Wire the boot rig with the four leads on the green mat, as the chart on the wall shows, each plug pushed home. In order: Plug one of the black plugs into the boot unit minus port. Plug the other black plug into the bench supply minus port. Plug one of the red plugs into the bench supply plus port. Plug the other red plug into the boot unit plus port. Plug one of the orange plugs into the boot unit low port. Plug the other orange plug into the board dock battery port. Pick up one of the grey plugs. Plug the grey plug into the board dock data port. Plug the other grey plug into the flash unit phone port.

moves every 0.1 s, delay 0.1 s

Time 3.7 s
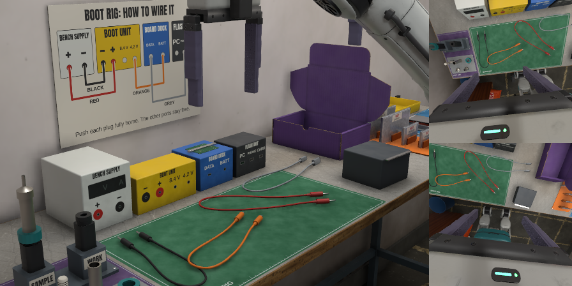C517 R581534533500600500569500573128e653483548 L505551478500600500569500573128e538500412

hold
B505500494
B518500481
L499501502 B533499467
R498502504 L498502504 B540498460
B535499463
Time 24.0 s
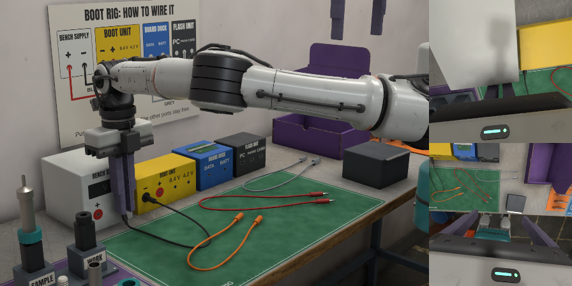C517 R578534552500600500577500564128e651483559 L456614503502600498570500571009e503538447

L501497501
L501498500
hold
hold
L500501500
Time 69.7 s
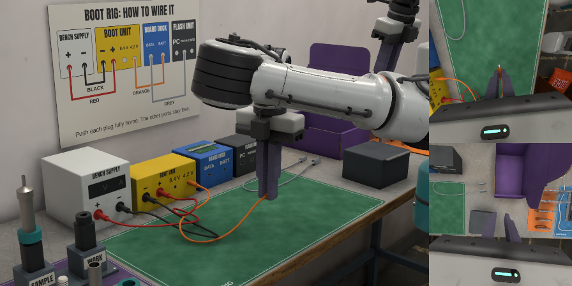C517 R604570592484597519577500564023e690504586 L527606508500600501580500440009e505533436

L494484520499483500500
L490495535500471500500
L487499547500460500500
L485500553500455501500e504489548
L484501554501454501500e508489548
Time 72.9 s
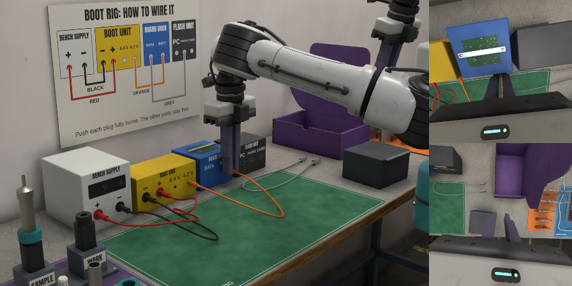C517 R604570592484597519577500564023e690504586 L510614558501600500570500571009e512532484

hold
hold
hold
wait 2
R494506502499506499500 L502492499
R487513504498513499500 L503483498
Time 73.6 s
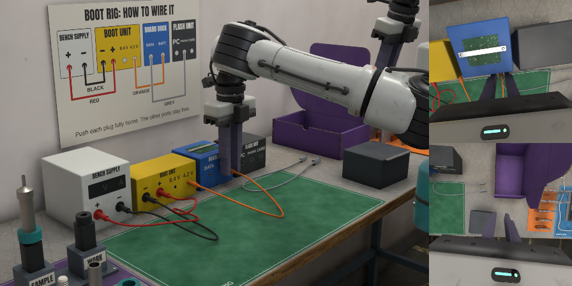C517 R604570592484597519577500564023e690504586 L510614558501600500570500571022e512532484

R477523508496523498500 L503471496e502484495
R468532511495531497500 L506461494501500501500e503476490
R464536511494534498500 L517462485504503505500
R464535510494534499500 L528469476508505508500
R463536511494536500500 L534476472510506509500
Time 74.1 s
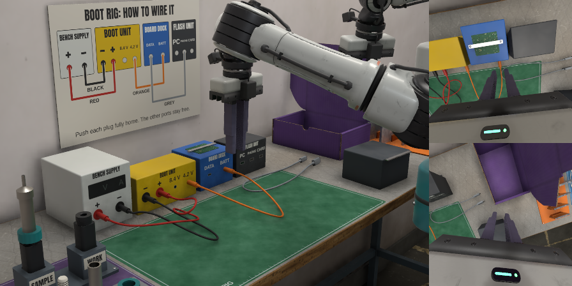C517 R591584597497599515597499523023e667503588 L514598554497600503571500570022e513522478

R459538512494538501500e450528505 L534483472511506510500
R458539512494538503500e454533504 L525491480508504507500
R460537511494537503500 L512497491503502502500
R467530510496529503500
R477520507498519503500
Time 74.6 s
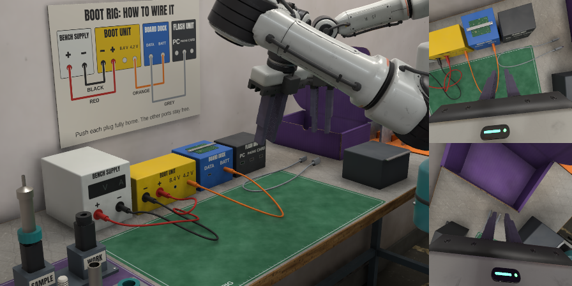C517 R570603603503600503590499455023e640518589 L529590543484597520577500564022e511515461

R489510503499511503500
R496503501
R499500501
hold
hold
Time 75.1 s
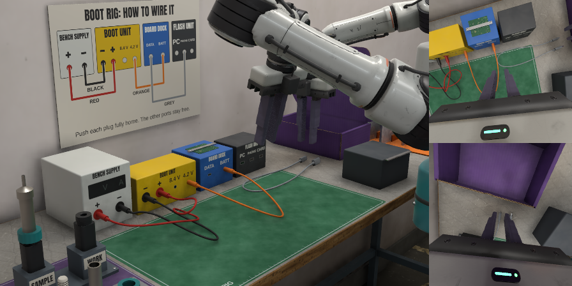C517 R563609604500600500579500439023e634524588 L528590543485597519577500564022e511515461

R500504500
R501510501
R501518501e500514506
R501523500e500518507
R500522500
R500518501500500500477
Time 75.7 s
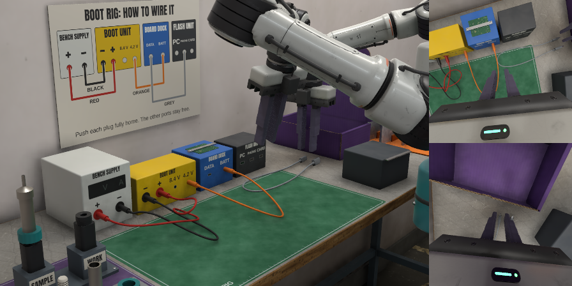C517 R563616604500600500579500439023e634529590 L528590543485597519577500564022e511515461

R500512500
hold
hold
hold
hold
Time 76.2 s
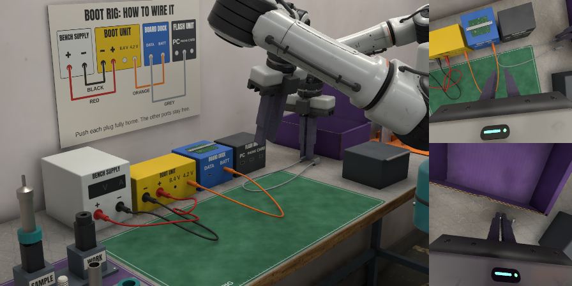C517 R563621605500600500579500439006e634531591 L528590543484597519577500564022e511515461

R500490500 L511490514504503490500
R500478500 L523479529509505478500e493512497
R500462500 L532469541513506467500e491519501
R500450500 L537462548515505461500e490527508
R500444500500500500500 L535461547516504462500e491530512
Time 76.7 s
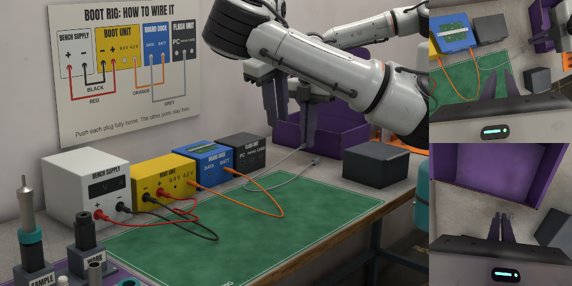C517 R563609605500600500579500439006e635527590 L539580557522592532574463556022e509520461

R499444499501497501500 L529466540514502468500
R496446494503489505500 L517479524508500481500
R492451490506479510500 L506492509503500493500
R488465484507470516500
R484479480506464520500e539493511
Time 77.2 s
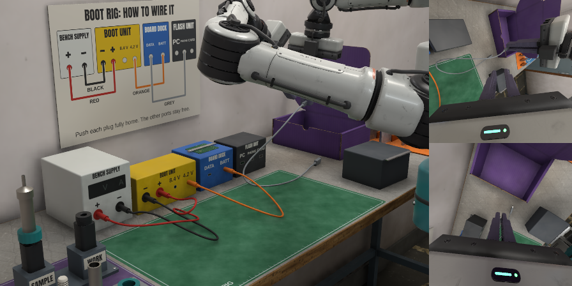C517 R561581601488599506590514459006e642513587 L549568571555571544555430545022e506530466

R483490477504461523500 L500501500
R484496474500461523500
R485498472496461523500
R486497473493461522500
R489497475492465519500 L502503502
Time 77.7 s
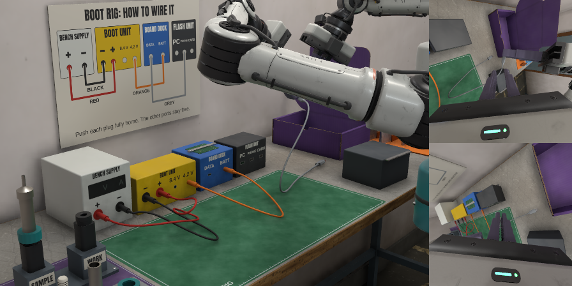C517 R552576587450585483581553526006e660520597 L549568570554571545555430545022e506531466

R492498479492472516500 L504506503
R495499486494482510500 L508511506
R498499493497491504500e496509501 L511514509
R499499497499497501500e499498499 L511514509
R500500499e500499500 L509512507501500500477
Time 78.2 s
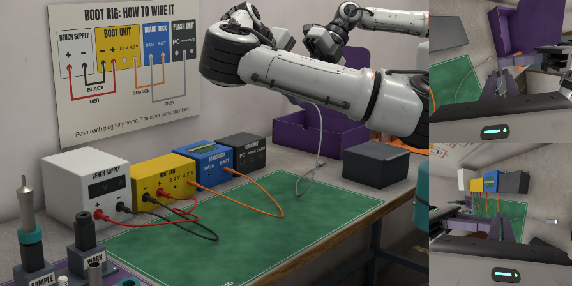C517 R549575580445571455555571545006e660536601 L553573574555571544555430545022e506532469

L505507504
hold
hold
hold
L500500500
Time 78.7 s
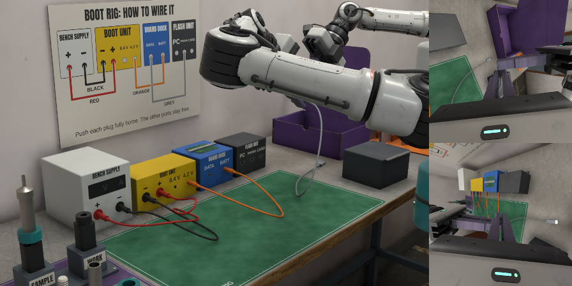C517 R549575579445571455555571545006e660536601 L555575575555571545555429545010e507533471

hold
hold
R500500500500500500516
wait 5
R503497503
R508491506501500499500
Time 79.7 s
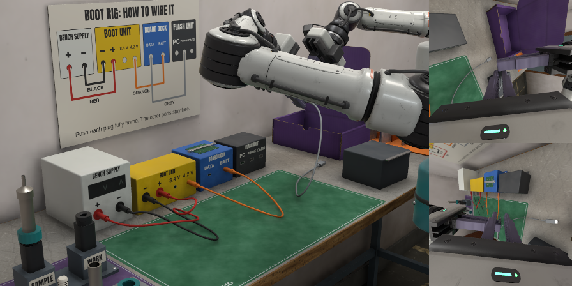C517 R549575579445571455555571545022e660536601 L555575575555571545555429545010e507533471

R518494507508500495500 L499500499499500500500
R531506506518500488500 L496500498499500501500
R538520503527502482500e508461489 L485502491496499505500
R539533498534504478500e496456484 L466506481490498511500
R535535496534506478500e482460481 L451510472485497517500
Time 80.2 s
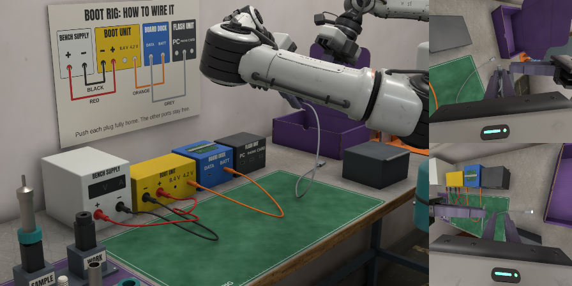C517 R564579582461590481567542561022e665525599 L550576572550576542558435549010e507532470

R530530497529506481500e474468480 L441510466482496520500
R521520499519505487500e477479484 L437511463481496522500e508478499
R509508500509502494500 L435512462480497522500e509480504
R502502500 L440521465480497521500
L448538470483497518500
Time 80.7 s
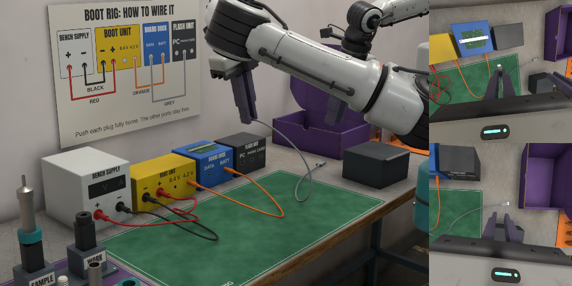C517 R575590581484597520577500564022e656511591 L518582554516598515570478568010e510521468

L462552478488498513500
L481558488494499507500e495516506
L494553496e496515506
L500543499
L501528500500500500500
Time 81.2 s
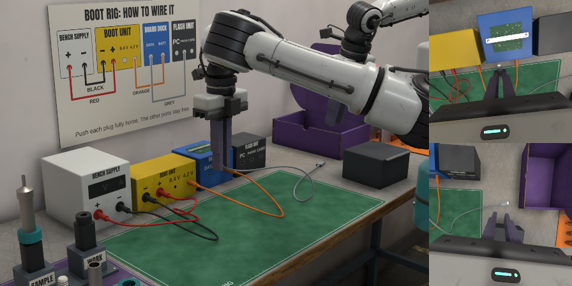C517 R575590581484597519577500564022e656511591 L504609546500600500570500571010e509527472

L501512500
L500502500
hold
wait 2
L498500502
L496499505
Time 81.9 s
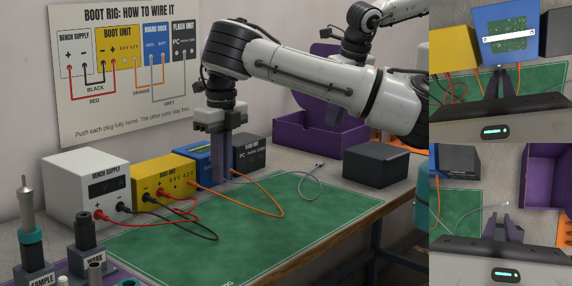C517 R575590581484597519577500564022e656511591 L505614546500600500570500571010e508530472

L494500507
L493500507
L492500507
L491500509
L491501509
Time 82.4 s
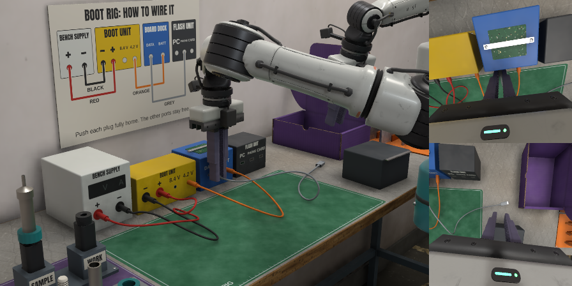C517 R575590581484597519577500564022e656511591 L502614548501600499570500571010e509532476

L493501507
L494501505
L496501504
L498501501
L500500500
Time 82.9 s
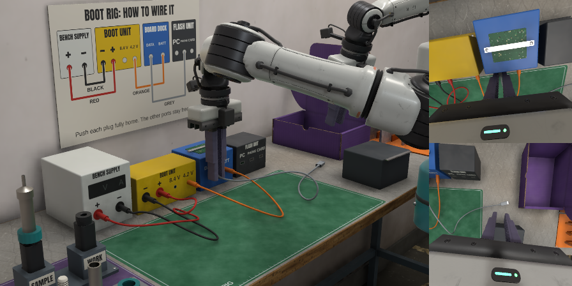C517 R575590581484597519577500564022e656511591 L502614548501600498570501571010e509532477

L501500499
hold
hold
L501500499500500500511
hold
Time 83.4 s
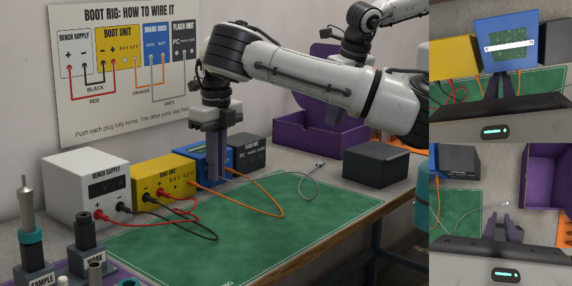C517 R575590581484597519577500564022e656511591 L502614548500600500570500571010e508531475

hold
hold
hold
hold
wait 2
R508497505 L501490499
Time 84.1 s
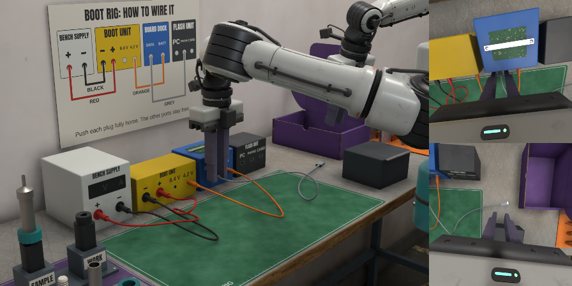C517 R575590581484597519577500564022e656511591 L502614548500600500570500571021e508531475

R518494511 L503479498500500500504
R534489520 L506468498500501500500e503484495
R546484528 L509464500500503500500e505481498
R554482533 L519472510500509500500e508486507
R558482535 L531485520500517500500e510493519
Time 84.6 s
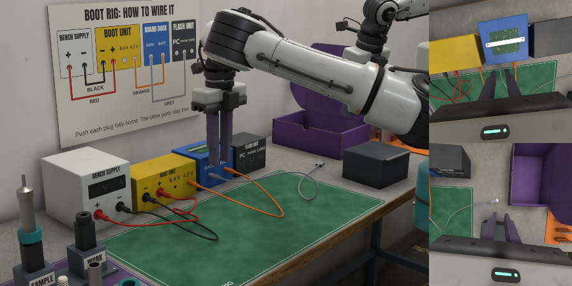C517 R588586589483597519577501564022e672512594 L504602548500600500572500570025e510525473

R559481536 L544495529499525500500e514498530
R558480535 L553498536500531500500e519499539
R558481535 L558500539500533500500e523503542
R556482534 L559500539500533500500e528504543
R547485529 L559501539500534499500e532506543
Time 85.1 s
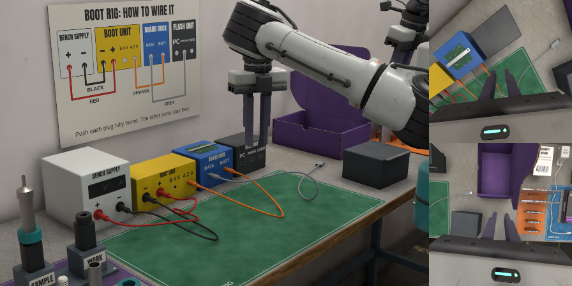C517 R619575608483597519577501564022e705522591 L529598564500600500596500529025e519524490

R535489521 L558500539500534499500e537507542
R519494512 L557501539501533500500e542509540
R507497505 L555503537501531500500e545513537
R502499502 L545513530501525500500e540516531
L532522522501519500500e530517521
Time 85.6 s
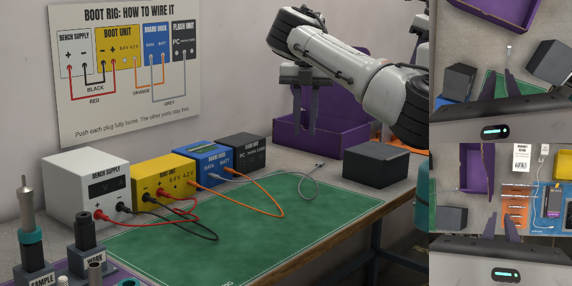C517 R635570618483597519577501564022e715529587 L560598585500600499594500467025e540529513

L517525513501511500500
R499500500 L506523505501504500500
L501514502
hold
hold
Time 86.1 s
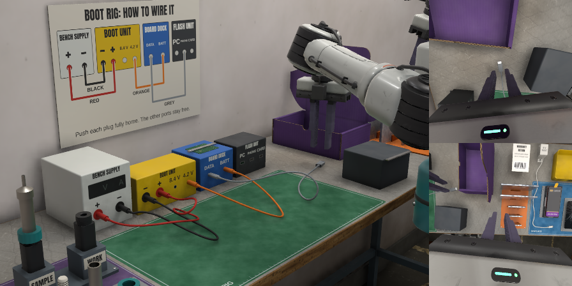C517 R635570618484597519577500564022e715529587 L570609591500600499586500450025e549536519

hold
L499506499
L500513499
L500520499
L500523499
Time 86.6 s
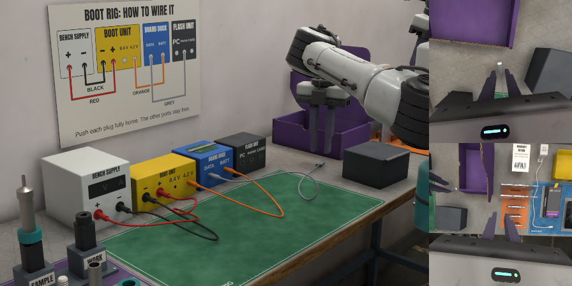C517 R635570618484597519577500564022e715529587 L570613591500600500587500450025e548538519

L500521500
L500517500500500500474
L500510500
hold
hold
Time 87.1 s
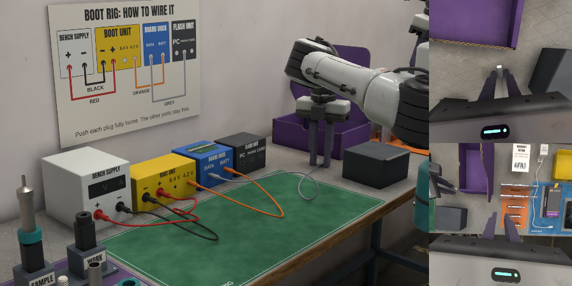C517 R635570618484597519577500564022e715529587 L570622591500600500587500450025e548543520

hold
hold
hold
hold
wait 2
L500486500e501489499
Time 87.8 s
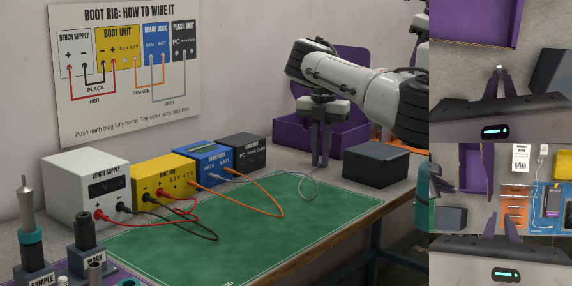C517 R635570618484597519577500564022e715529587 L570622591500600500587500450014e548543520

L498473499500498500500e499482497
L491466496500491500500e493479493
L482467492500482500500
L470479486500471500500
L461493482499463499500
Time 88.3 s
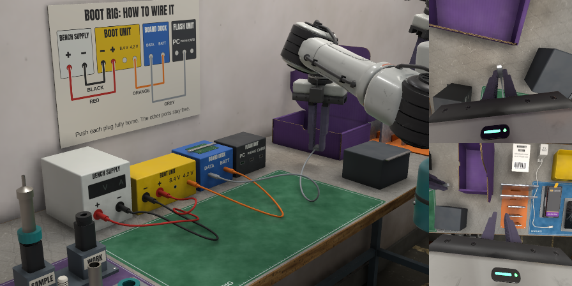C517 R635570618484597519577500564022e715529587 L566608589500600500593501463014e545534517

L457500480499459499500e471492478
L456500480499458500500e474491477
L457500480500458500500e475494478
L458503481500459500500e478495479
L464509484499465500500e483500482
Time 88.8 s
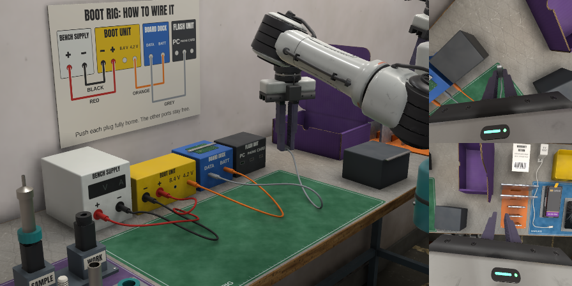C517 R635570618484597519577500564022e715529587 L543607579500600500593500537014e529530505

L473514487499474500500e488503489
L485516493499485500500
L494513497500494500500
L498507499
L500502500
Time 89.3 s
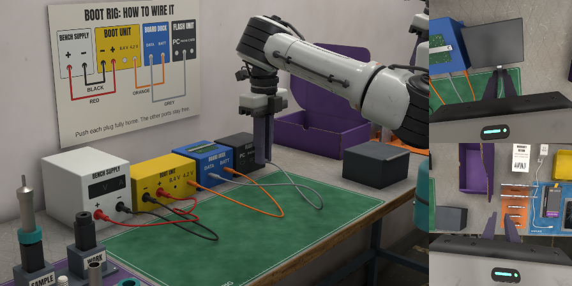C517 R635570618484597519577500564022e715529587 L531613573501600500570500571014e523531500

hold
hold
L498500502
L496499504
L494499507
L493500508
